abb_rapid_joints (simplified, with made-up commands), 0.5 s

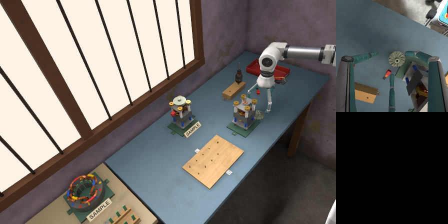R joints 93 71 -95 85 -90 85 112, 534 -442 71, 0 0 -100, 14 99 0, 91, tips 0 -52 200, 45 26 199, -45 26 199. Torso joints 315. Base. Camera 95 497 1004, 59 -43 -68, -69 -71 -15
MoveAbsJ [93.3,70.6,-94.9,84.6,-90.0,84.8,112.3], v10, fine, tool0;
g_MoveTo 91.1;
Set_thumb [0.0,-52.3,199.7];
Set_index [44.7,26.0,199.5];
Set_middle [-44.9,25.9,199.2];
Set_torso [314.6];
Set_base [0.0,0.0,0.0];

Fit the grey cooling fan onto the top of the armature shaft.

MoveAbsJ [88.9,69.7,-95.8,83.3,-90.8,79.7,112.0], v100, fine, tool0;
g_MoveTo 91.6;
Set_thumb [0.0,-51.7,199.7];
Set_index [44.4,26.3,199.5];
Set_middle [-44.5,25.3,199.2];
Set_base [0.1,-0.1,0.0];
